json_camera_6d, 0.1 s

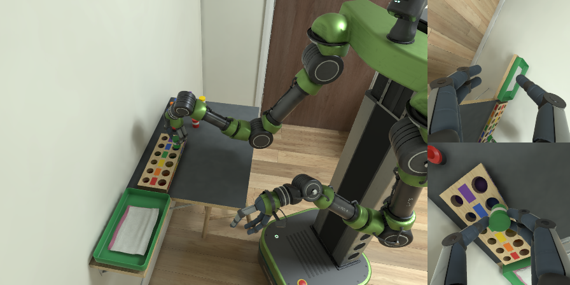R -167 -16 1390, 0 72 69, 80 41 -43, 26, tips 0 -22 145, 12 22 146, -12 21 147. L 91 265 1003, -67 67 32, -67 -35 -66, 60, tips 0 39 145, 12 -38 146, -12 -38 147. Base. Camera 1045, 0 -72 -69
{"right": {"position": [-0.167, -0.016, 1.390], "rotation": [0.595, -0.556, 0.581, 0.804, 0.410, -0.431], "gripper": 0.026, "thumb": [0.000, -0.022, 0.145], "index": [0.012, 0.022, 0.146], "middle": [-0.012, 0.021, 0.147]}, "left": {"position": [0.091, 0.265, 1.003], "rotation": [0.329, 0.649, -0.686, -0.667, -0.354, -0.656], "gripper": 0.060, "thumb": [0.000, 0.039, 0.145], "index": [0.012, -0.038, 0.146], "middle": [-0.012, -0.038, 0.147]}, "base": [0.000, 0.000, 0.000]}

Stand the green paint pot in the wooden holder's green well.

{"right": {"position": [-0.178, 0.002, 1.376], "rotation": [0.582, -0.562, 0.588, 0.813, 0.402, -0.421], "gripper": 0.011, "thumb": [0.000, -0.012, 0.142], "index": [0.012, 0.013, 0.144], "middle": [-0.012, 0.012, 0.144]}, "left": {"position": [0.091, 0.265, 1.003], "rotation": [0.329, 0.650, -0.685, -0.667, -0.354, -0.656], "gripper": 0.060, "thumb": [0.000, 0.039, 0.145], "index": [0.012, -0.038, 0.146], "middle": [-0.012, -0.038, 0.147]}, "base": [0.000, 0.000, 0.000]}
